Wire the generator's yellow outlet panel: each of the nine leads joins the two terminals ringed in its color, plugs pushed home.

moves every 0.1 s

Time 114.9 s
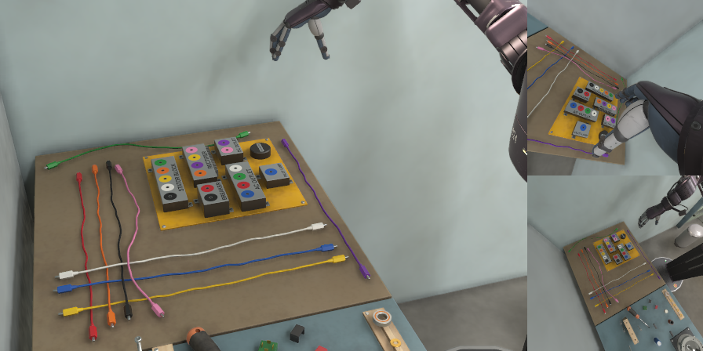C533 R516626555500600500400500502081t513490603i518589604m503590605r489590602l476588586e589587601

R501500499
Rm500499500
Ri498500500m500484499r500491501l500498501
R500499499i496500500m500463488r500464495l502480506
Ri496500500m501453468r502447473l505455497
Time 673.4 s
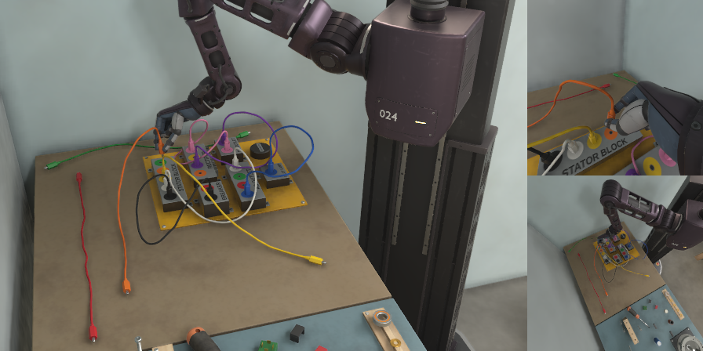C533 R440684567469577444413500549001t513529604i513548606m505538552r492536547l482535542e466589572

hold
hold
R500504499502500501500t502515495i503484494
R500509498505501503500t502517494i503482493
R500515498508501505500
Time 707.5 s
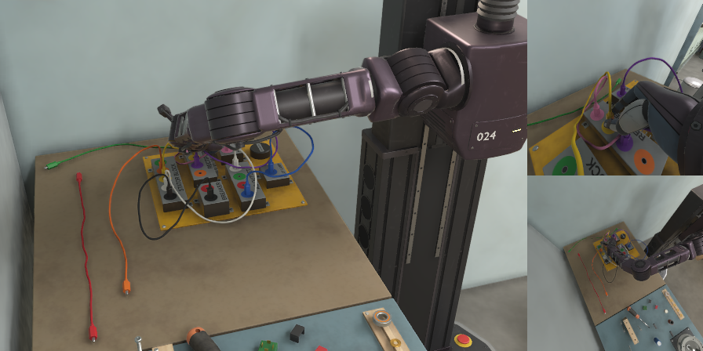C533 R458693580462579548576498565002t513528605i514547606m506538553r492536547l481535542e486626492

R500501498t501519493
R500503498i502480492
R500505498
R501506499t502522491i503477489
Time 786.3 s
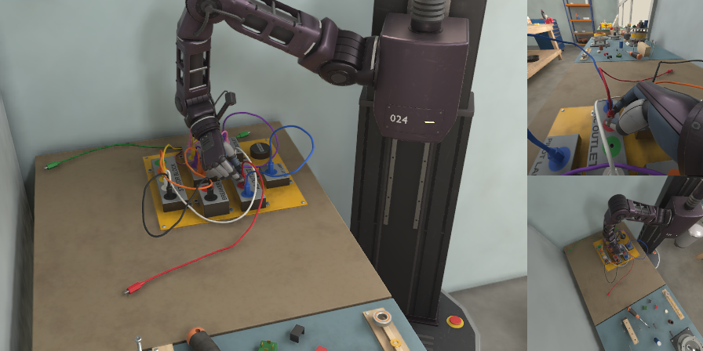C533 R485693548564577492488500401000t514530604i514548606m506538553r491536547l482535543e472599563

hold
R501503502501502501500
R501503504501515501500
R502503504501521501500
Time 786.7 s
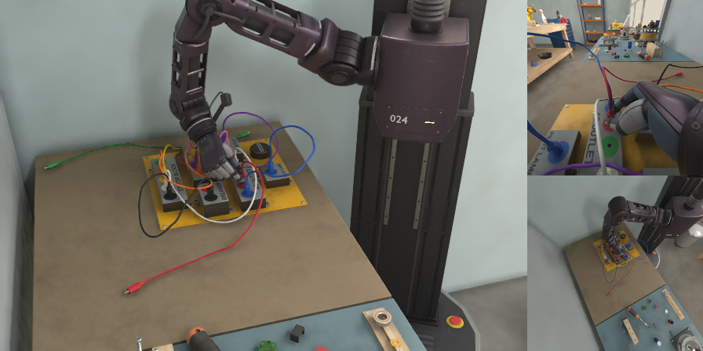C533 R485693548564577494492500400000t513530604i514548606m506538553r491536547l482535543e472599562

R502503504500523500500
R502504503501523500500
R502504503501523500500
R502503503501522500500e498503504
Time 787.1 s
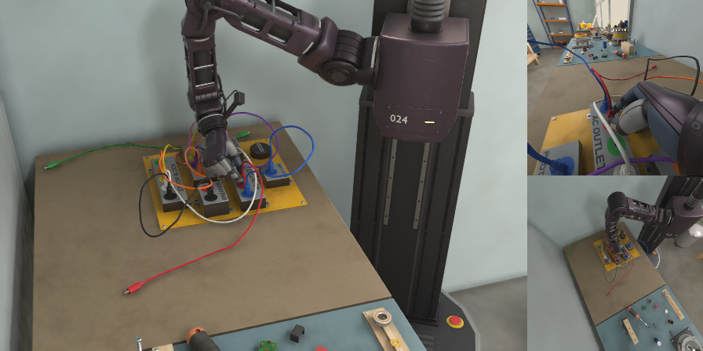C533 R485693548560577478466499406000t513530604i514548606m506538553r491536547l482535543e472598568

hold
R501504501501498500500t502531483
R500504499501485500500
R500504498501479500500
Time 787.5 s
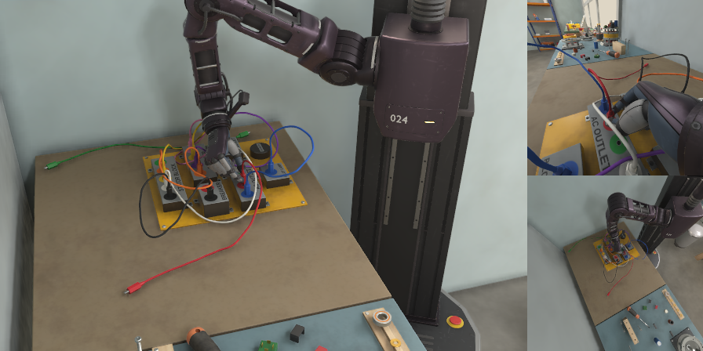C533 R485693549559576474460500408000t513530604i514548605m506538553r491536547l482535543e472599566

R500504498501482501500
R501504500501489501500
hold
hold
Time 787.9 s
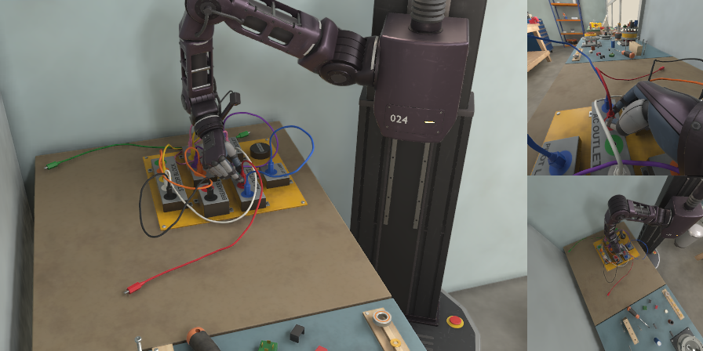C533 R485693549562577484475500403000t513530604i514548605m506538553r491536547l482535543e472599564

hold
R501504500500492500500
R501504499500484500500
R501504498501479500500
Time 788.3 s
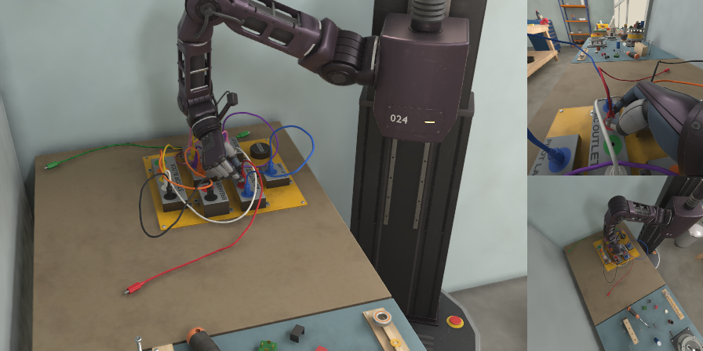C533 R485693548563577489485499401000t513530604i514548605m506538553r491536547l482535543e472599562

R501504498501480501500
R501504500501493501500
R501504502501509500500
R502504503501520500500
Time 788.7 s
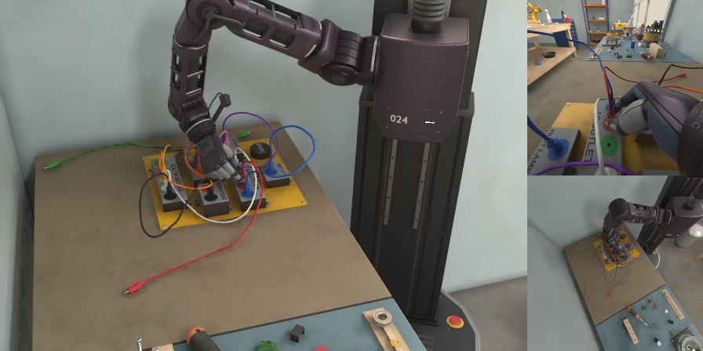C533 R485693548564577497495500400000t513530604i514548605m506538553r491536547l482535543e472600560

R502505503500522500500
R502505503500523500500
R502504503501523500500
R502503503501523500500
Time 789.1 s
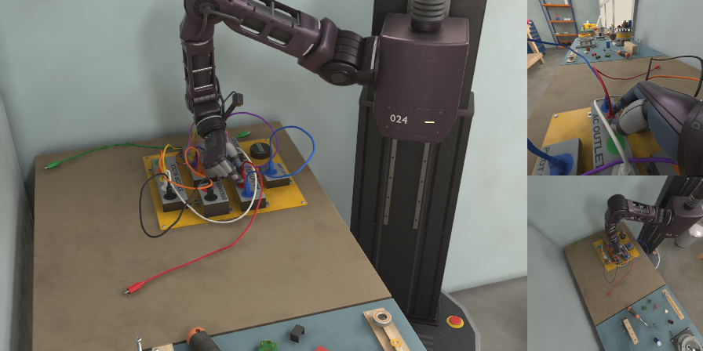C533 R485694549561576478466499406000t512530604i514548605m506538553r491536547l482535543e471599566

R502503502501519501500
R501503501501506501500
R500503499501491500500
R500504498501481500500
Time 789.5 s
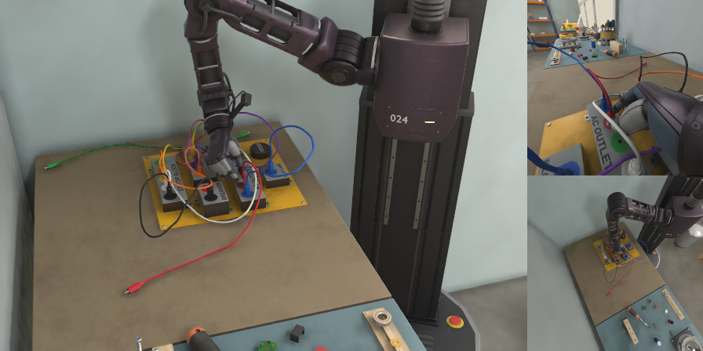C533 R485694549558577472457500410000t511530604i514548605m506538553r491536547l482535543e471599567

R500504498501479500500
R500503499500485500500
hold
hold
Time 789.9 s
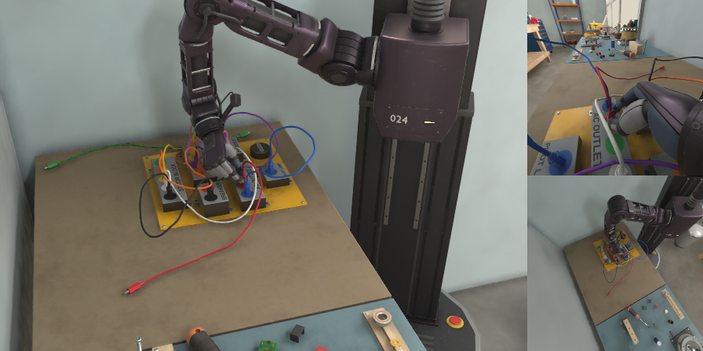C533 R485694549562577484475500403000t511530604i514548605m506538553r491536547l482535543e471600564

hold
R501503500501500501500
R501503500501496501500
R501504499501488500500
